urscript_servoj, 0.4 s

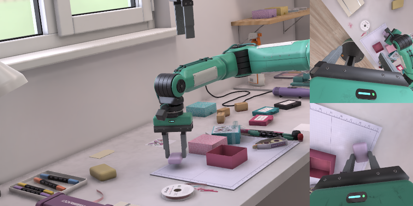R joints 79 57 -83 101 84 -88 -29, 588 -334 43, 1 1 -100, 95 -31 0, 39. L joints 131 -3 -104 59 133 -99 60, 570 -103 423, 0 0 -100, 0 -100 0, 110. Torso joints 495. Camera 786 1127 532, -10 -97 -22, -99 12 -10
servoj([1.3758, 0.9970, -1.4426, 1.7638, 1.4589, -1.5390, -0.4976]) # right
rq_move(165) # right
servoj([2.2950, -0.0565, -1.8204, 1.0316, 2.3297, -1.7203, 1.0541]) # left
rq_move(0) # left
set_torso([0.495])

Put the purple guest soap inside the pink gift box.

servoj([1.4232, 1.0874, -1.4051, 1.9762, 1.5205, -1.6170, -0.1495]) # right
rq_move(184) # right
servoj([2.2921, -0.0538, -1.8221, 1.0409, 2.3280, -1.7130, 1.0575]) # left
set_torso([0.499])
